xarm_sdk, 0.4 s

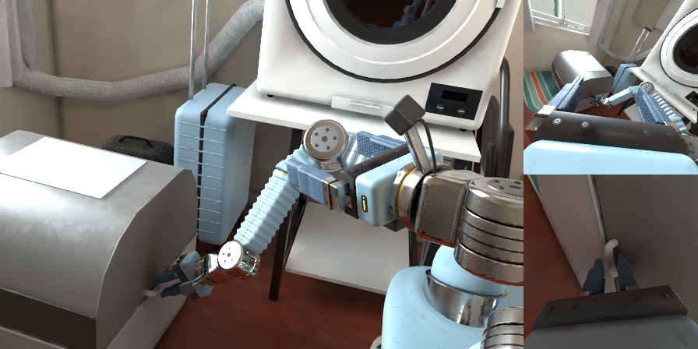R 707 -139 246, 81 -4 -59, 59 -3 81, 26. L 352 204 809, 70 -70 -16, -67 -72 19, 94. Camera 326 754 1054, 17 -87 -45, -97 -24 10
right.set_servo_cartesian([706.9, -139.3, 246.1, 126.2, 0.1, 87.0])
right.set_gripper_position(234)
left.set_servo_cartesian([351.6, 203.7, 808.7, 130.9, -75.5, 4.9])
left.set_gripper_position(850)

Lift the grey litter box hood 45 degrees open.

right.set_servo_cartesian([715.8, -139.1, 239.6, 125.0, -0.1, 87.0])
left.set_servo_cartesian([351.6, 203.5, 808.6, 130.9, -75.6, 5.0])
